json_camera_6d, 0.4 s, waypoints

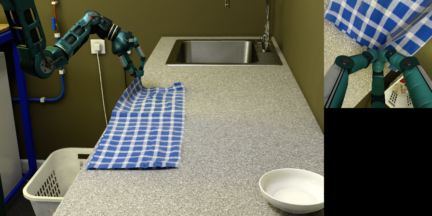R -87 -126 1679, 41 86 28, -91 37 20, 0, tips 0 -9 154, 7 4 154, -7 4 155. Camera 1432, -3 -94 -34
{"arm": {"position": [-0.087, -0.126, 1.679], "rotation": [-0.072, 0.341, -0.937, -0.907, 0.368, 0.204], "gripper": 0.000, "thumb": [0.000, -0.009, 0.154], "index": [0.007, 0.004, 0.154], "middle": [-0.007, 0.004, 0.155]}}

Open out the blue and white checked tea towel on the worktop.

{"arm": {"position": [0.027, -0.218, 1.602], "rotation": [-0.094, 0.374, -0.923, -0.920, 0.322, 0.224], "gripper": 0.006, "thumb": [0.000, 0.008, 0.145], "index": [-0.012, -0.007, 0.142], "middle": [0.012, -0.006, 0.143]}}
